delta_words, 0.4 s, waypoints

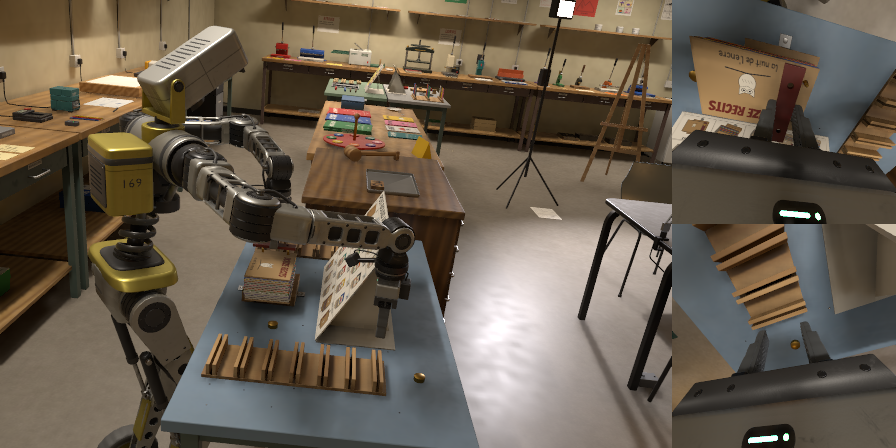R 160 620 1076, -1 100 0, 16 0 99, 45. L -107 600 1436, 0 100 0, 4 0 100, 23. Base. Camera 742, 3 35 94, 100 -10 0

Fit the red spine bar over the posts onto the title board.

R right 96 down 56 near 10 ccw 7 tipright 1 L up 1 tipaway 0 close 23 B500500500
